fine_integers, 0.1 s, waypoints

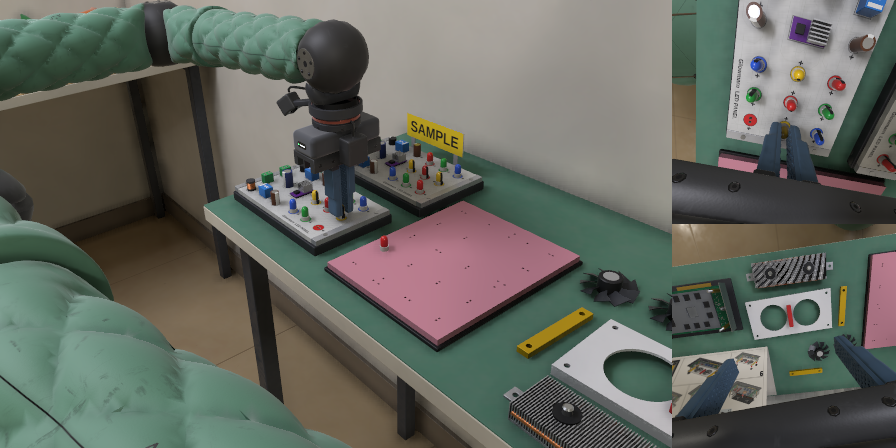R 560 -624 247, 0 0 -100, 0 100 0, 110. L 574 -129 30, 0 1 -100, 100 -10 0, 8. Base. Camera 47 -723 459, 57 65 -50, 73 -68 -5
55963,-62423,24672,-2,-31394,-28,11000,57375,-12921,2991,-23288,-21069,-105,828,0,0,0

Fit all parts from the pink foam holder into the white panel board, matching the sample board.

55959,-62386,24685,-1,-31404,-12,11000,57417,-12885,2508,-23211,-21150,-13,27,1,-30,3
